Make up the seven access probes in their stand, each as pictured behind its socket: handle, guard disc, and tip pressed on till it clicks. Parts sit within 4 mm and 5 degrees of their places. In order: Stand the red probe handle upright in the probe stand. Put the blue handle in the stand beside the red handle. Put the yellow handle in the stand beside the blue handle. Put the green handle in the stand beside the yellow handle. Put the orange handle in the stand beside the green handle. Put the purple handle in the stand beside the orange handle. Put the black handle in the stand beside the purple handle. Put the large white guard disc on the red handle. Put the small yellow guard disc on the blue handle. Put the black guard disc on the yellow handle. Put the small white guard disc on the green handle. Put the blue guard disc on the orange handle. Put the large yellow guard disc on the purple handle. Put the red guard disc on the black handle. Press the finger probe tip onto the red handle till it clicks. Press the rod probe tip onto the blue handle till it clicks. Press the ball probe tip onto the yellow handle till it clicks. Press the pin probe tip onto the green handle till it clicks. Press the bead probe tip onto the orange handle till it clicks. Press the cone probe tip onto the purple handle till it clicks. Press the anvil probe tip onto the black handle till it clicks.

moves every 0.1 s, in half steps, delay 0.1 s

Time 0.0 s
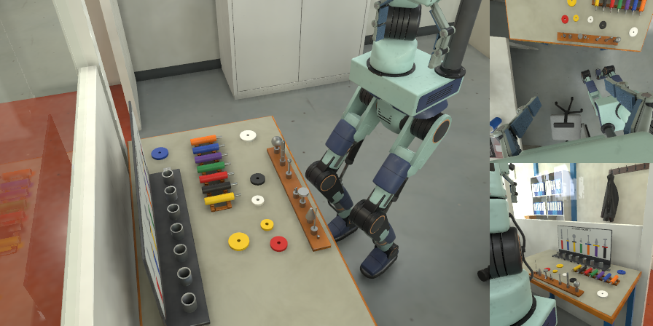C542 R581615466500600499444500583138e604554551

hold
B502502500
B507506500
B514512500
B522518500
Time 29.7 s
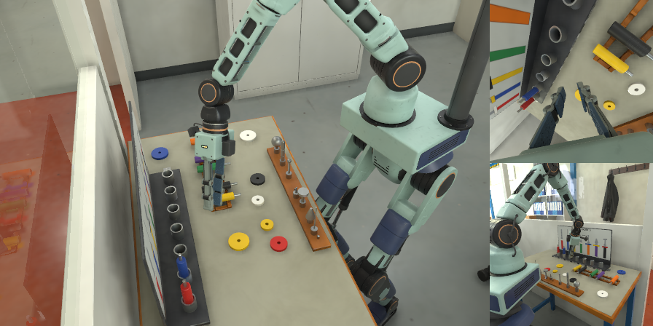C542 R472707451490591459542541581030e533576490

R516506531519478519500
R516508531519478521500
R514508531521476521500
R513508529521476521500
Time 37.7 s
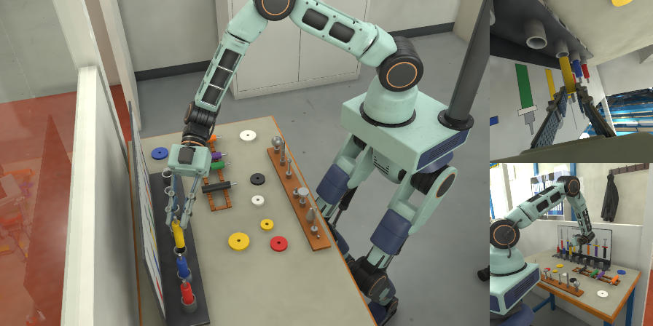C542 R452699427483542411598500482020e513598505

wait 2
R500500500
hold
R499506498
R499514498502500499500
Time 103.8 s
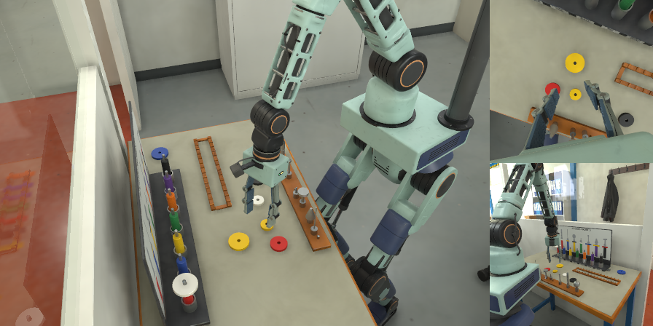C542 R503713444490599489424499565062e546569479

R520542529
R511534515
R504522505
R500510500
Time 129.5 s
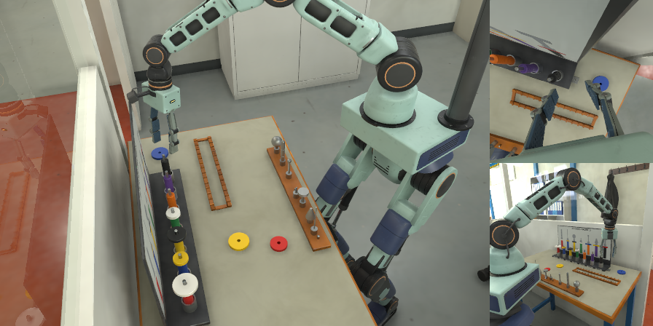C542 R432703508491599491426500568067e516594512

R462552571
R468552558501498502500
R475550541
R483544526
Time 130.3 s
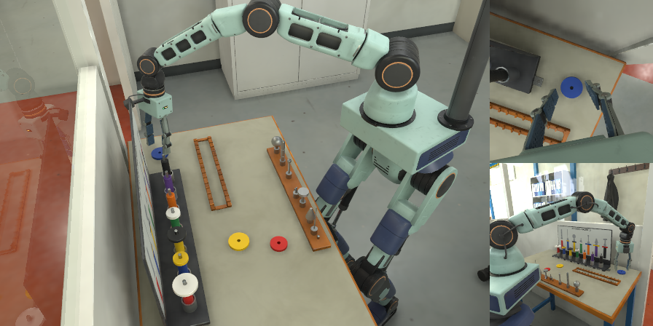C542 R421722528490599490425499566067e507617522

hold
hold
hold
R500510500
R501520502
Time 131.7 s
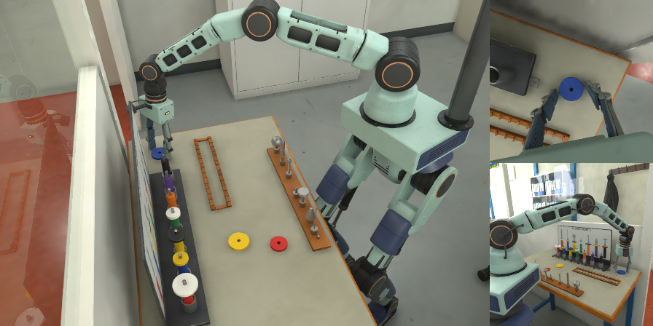C542 R422727528490599490425499566066e507619523

hold
hold
hold
R500500500499500498496
hold
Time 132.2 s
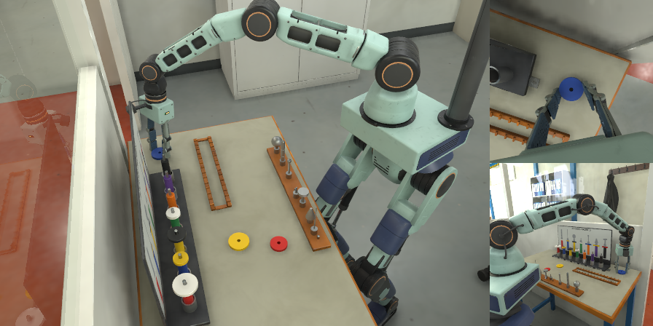C542 R422727528490599490425499566052e507619523

hold
hold
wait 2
R500486500
R499468498
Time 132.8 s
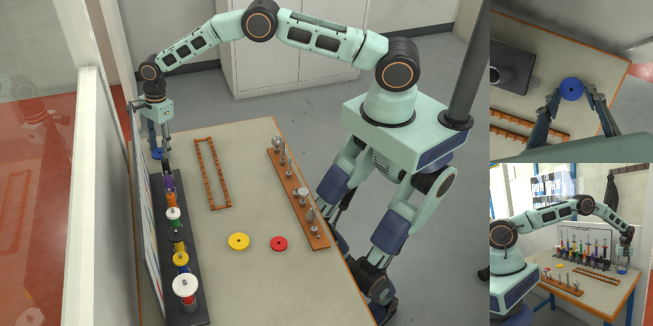C542 R422727528491599490425500566052e507620523

R502442493501502502500
R508420485500504500500
R516408470500508500500
R523410455499508498500
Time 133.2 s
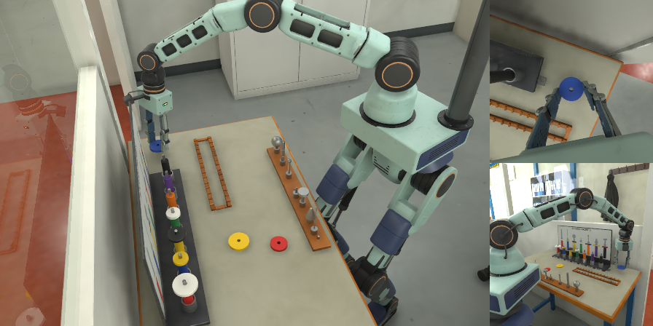C542 R422715526490599491426499568052e509611521

R529420438499506498500
R534430428
R537446419500502500500
R541456411
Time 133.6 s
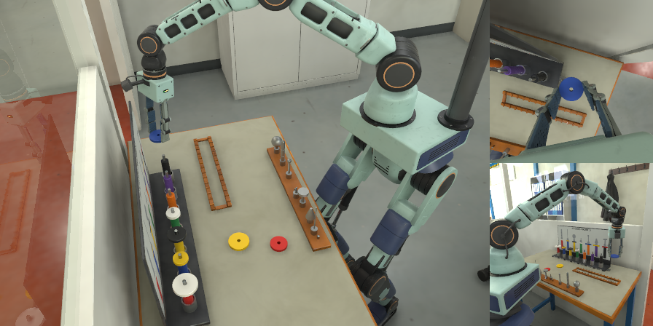C542 R428698514489599491429499571052e516594514

R542468407
R539476406499498498500
R539486404499496498500
R538492400499496498500
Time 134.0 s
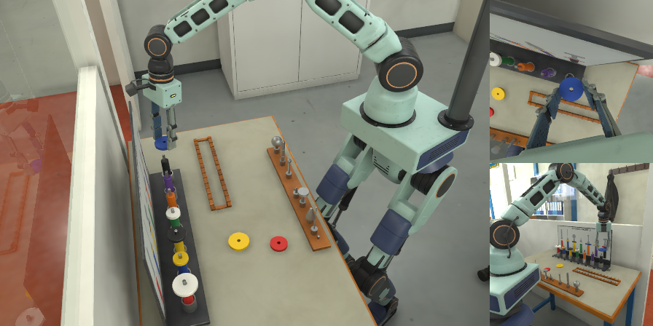C542 R437690494489599491430498571052e524584505

R535498399500496500500
R530504402500496500500
R520512410498496501500
R508516420498494501500
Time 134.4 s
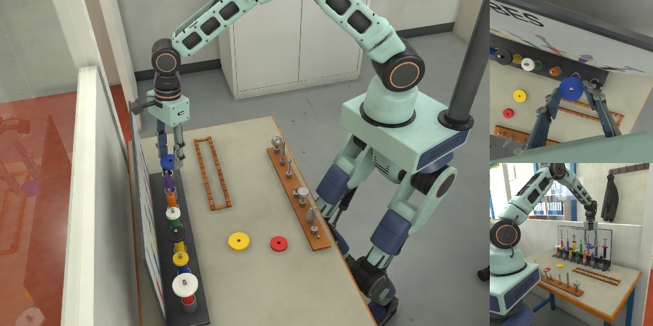C542 R444690472489599491428498569052e528580495

R494518441
R485518461500496500500
R486516483
R494516495
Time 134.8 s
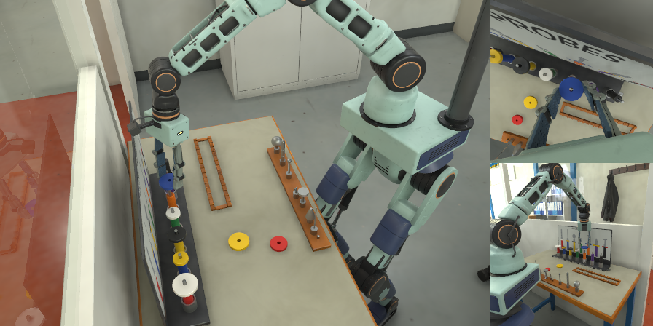C542 R443693458489599490425498567052e525584489

R501510502498500501500
hold
R500498500
hold
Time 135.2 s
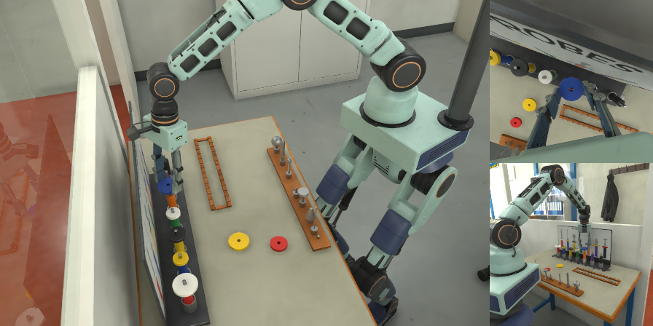C542 R443696458489599490425499566052e524585489

hold
hold
R500506500
R500510500502500499500
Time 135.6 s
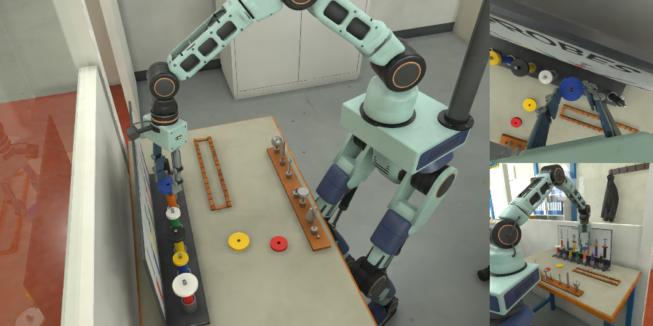C542 R443695458489599490425499566052e524585489

R500516500
R500518500
R501522502
R501524502
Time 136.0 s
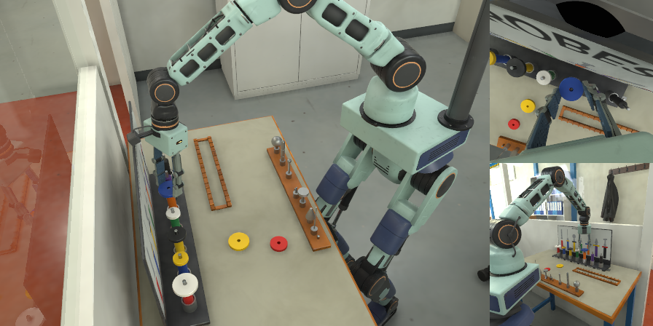C542 R443699458490599491425499566052e523586488

R500520500
R500512500
R500504500
hold
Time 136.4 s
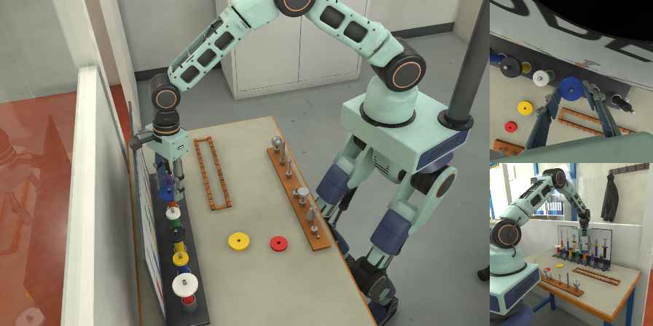C542 R443703458490599490425499566052e522588488

hold
R500500500500500500514
hold
hold
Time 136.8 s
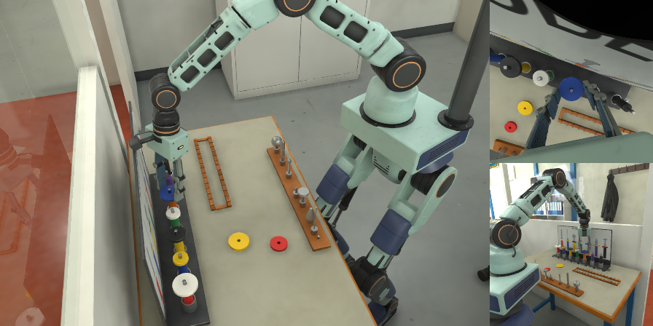C542 R443703458490599490425499566059e522588488

hold
R501494502
R504484505
R520474504500502500500
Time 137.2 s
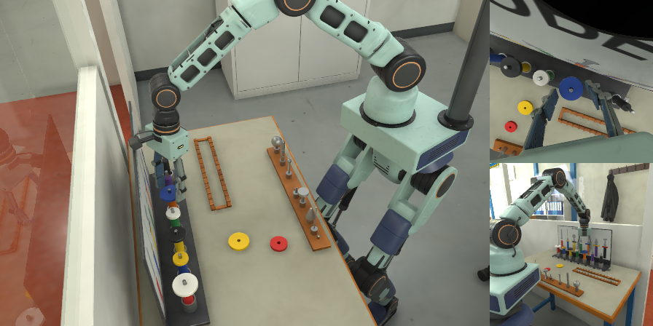C542 R443702458490599490425499566066e522588488

R546468500
R569476487500502500500
R588492468
R596512453
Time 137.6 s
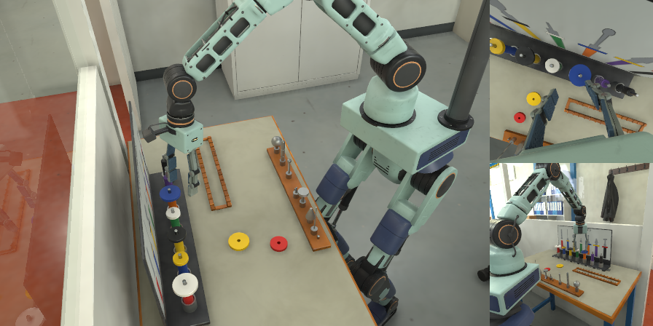C542 R454697457489599490426498567066e529580488

R596524446
R590536446499498498500
R586546446
R576556449
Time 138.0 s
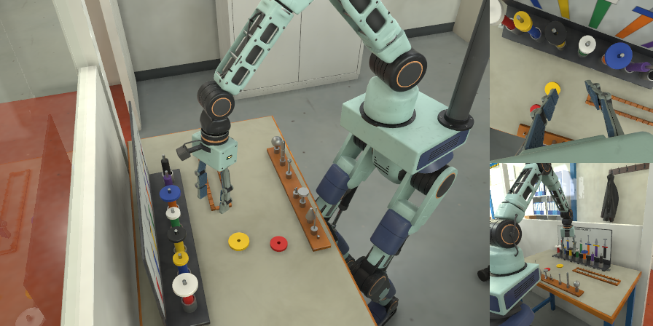C542 R474703445489599490426499567066e538574483

R566564456
R545564469500498500500
R527560481
R513548489
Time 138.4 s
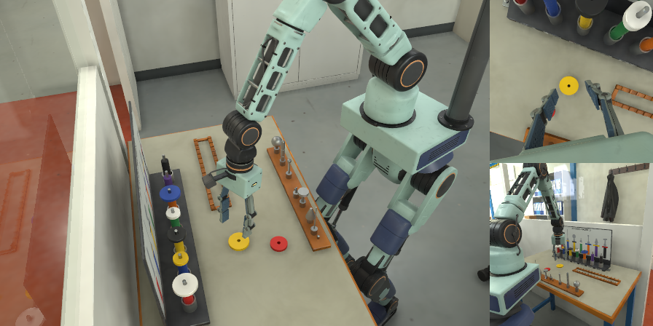C542 R487716436489599490425498566066e538576474

R505530496
R500516500
hold
hold
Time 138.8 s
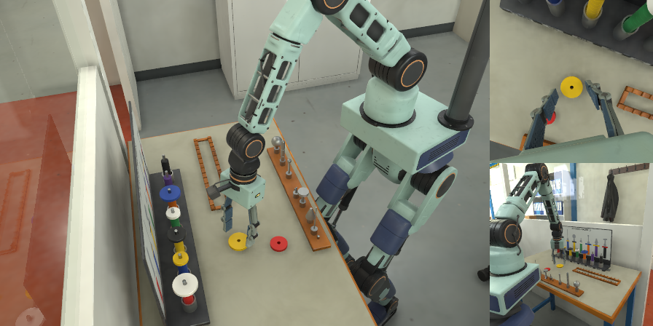C542 R488722435489599490425499566066e535580471

R500500500
hold
R500506500
R500518500
R498524501
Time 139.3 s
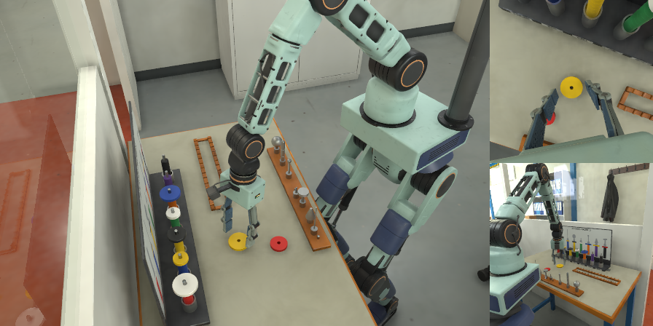C542 R487723435489599490425499566066e535581471

R498520501
R499512503
hold
R500502500
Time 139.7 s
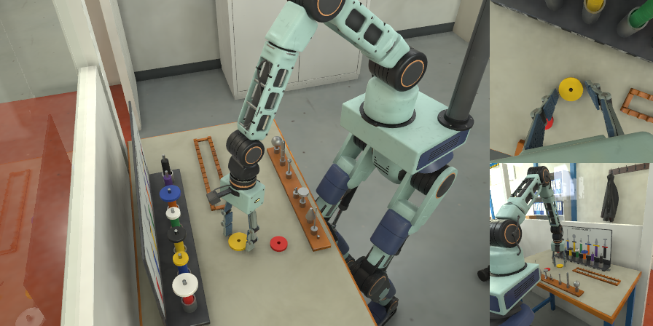C542 R487727436490599490425499566066e533583470

hold
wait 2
R500498500500500500483
hold
hold
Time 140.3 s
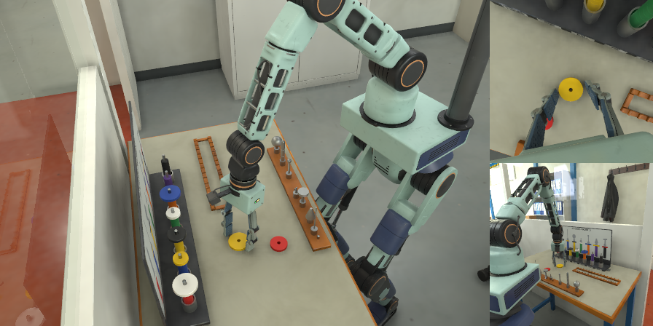C542 R487727435489599490425499566065e533583470

hold
hold
hold
R500486500
R497468503
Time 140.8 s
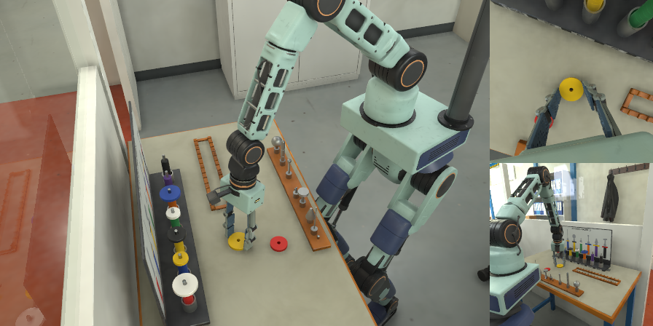C542 R487727436490599490425499566052e533583470

R483442514500498500500
R466424525499496498500
R448422540499494498500
R435430552502494499500
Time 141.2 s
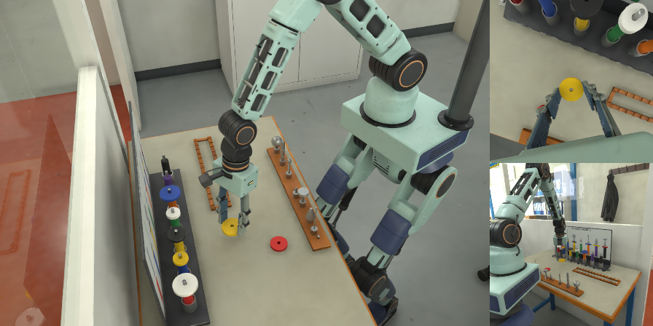C542 R482713439490599489424499565052e536577476

R426440557502496499500
R421446561
R419456563500496500500
R418462566
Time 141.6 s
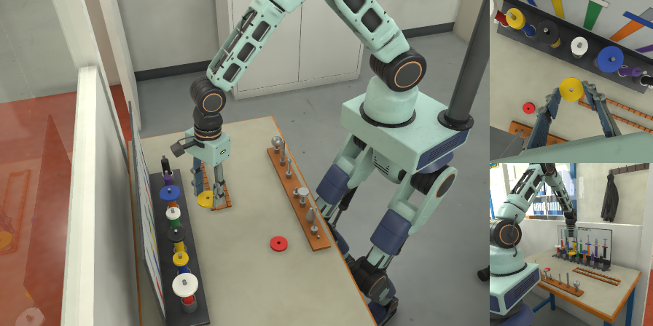C542 R466700452491599490422499562052e535575486

R418470566500496500500
R417474564500494500500
R421480561
R433488553501498502500
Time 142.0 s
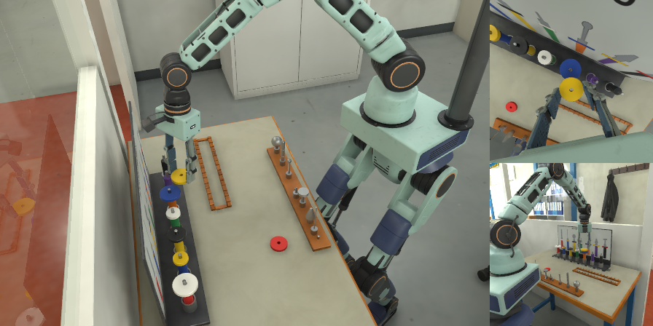C542 R448694467492599490419499559052e528579495

R449498539
R463506529501502502500
R481514514
R493516504
